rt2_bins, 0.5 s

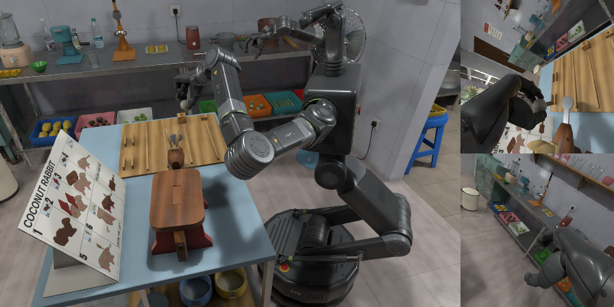R 486 -409 265, 34 6 -94, 88 -38 29, 58, tips 15 10 124, 23 83 125, 7 83 125, -10 40 66, -22 39 59. L 469 295 310, 29 18 -94, -89 42 -20, 20, tips 16 -28 124, 25 -63 125, 5 -63 124, -10 -42 56, -22 -41 51. Base. Camera -36 1090 772, 32 -74 -59, -92 -39 -1

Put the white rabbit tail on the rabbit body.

0 127 128 128 128 128 128 100 128 128 128 128 128 128 128 128 128 128 128 128 128 128 128 71 231 139 61 127 184 240 128 128 128 128 128 128 128 128 128 128 127 128 128 128 128 128 128 128
